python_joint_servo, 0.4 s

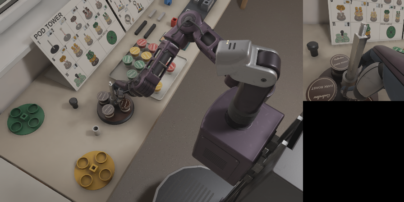R joints 96 22 -120 114 33 -69 152, 517 17 88, 23 44 -87, 89 -46 0, 22, tips 12 15 104, 13 63 106, 6 36 62, -8 34 54, -18 32 49. Torso joints 594. Base. Camera -1 396 999, 36 -42 -83, -77 -64 0
arm.servo_j([1.668, 0.389, -2.092, 1.993, 0.568, -1.203, 2.650])
arm.gripper.move(0.022)
arm.move_thumb(0.012, 0.015, 0.104)
arm.move_index(0.013, 0.063, 0.106)
arm.move_middle(0.006, 0.036, 0.062)
arm.move_ring(-0.008, 0.034, 0.054)
arm.move_little(-0.018, 0.032, 0.049)
torso.move(0.594)
base.move(0.000, 0.000, 0.000)

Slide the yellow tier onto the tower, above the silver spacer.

arm.servo_j([1.769, 0.409, -2.054, 2.040, 0.682, -1.213, 2.607])
arm.gripper.move(0.049)
arm.move_thumb(0.012, -0.003, 0.104)
arm.move_index(0.013, 0.081, 0.105)
arm.move_ring(-0.008, 0.034, 0.055)
arm.move_little(-0.018, 0.033, 0.050)
